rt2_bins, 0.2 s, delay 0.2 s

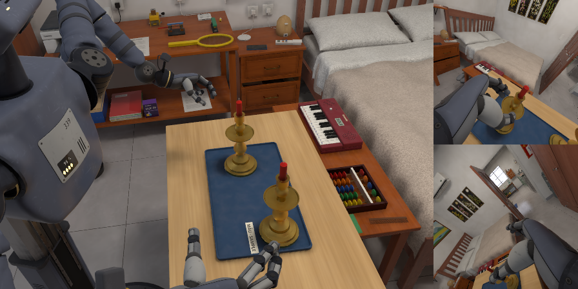R 520 -210 557, 6 98 -19, 100 -6 -2, 96, tips 15 -12 123, 21 106 124, 4 106 125, -13 107 122, -28 104 102. L 293 511 318, 73 -31 -60, -39 -92 1, 40, tips 15 -19 124, 24 -74 126, 6 -74 125, -10 -41 64, -21 -40 58. Camera 592 -514 1005, -20 74 -64, 98 21 -6

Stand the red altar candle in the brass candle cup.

0 128 128 128 128 128 128 0 128 128 128 128 128 128 128 128 128 128 128 128 128 128 128 127 128 128 128 128 128 150 128 128 128 128 128 128 128 128 128 128 128 129 128 128 128
